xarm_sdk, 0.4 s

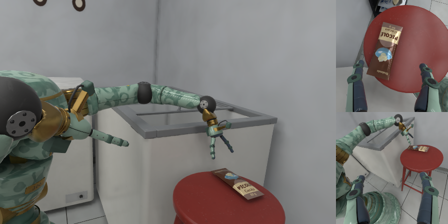R 351 -83 1010, 4 91 -41, 97 -14 -20, 83, tips 0 -50 96, 0 49 97. L 544 324 841, 45 -29 -85, -54 -84 0, 83, tips 0 50 96, 0 -49 97. Camera 569 -399 1142, -29 93 -24, 95 31 6
right.set_servo_cartesian([351.5, -82.6, 1009.7, -153.8, -62.5, 58.3])
right.set_gripper_position(850)
right.move_thumb(0.0, -49.5, 96.4)
right.move_index(0.0, 49.0, 96.9)
left.set_servo_cartesian([543.6, 324.3, 841.1, -179.8, -32.0, -33.1])
left.set_gripper_position(850)
left.move_thumb(0.0, 49.7, 96.0)
left.move_index(0.0, -49.2, 97.2)

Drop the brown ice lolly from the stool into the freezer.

right.set_servo_cartesian([351.5, -82.6, 1009.5, -153.8, -62.6, 58.4])
left.set_servo_cartesian([571.9, 319.9, 814.8, -180.4, -28.4, -30.5])
left.move_thumb(0.0, 50.6, 96.7)
left.move_index(0.0, -49.4, 97.2)
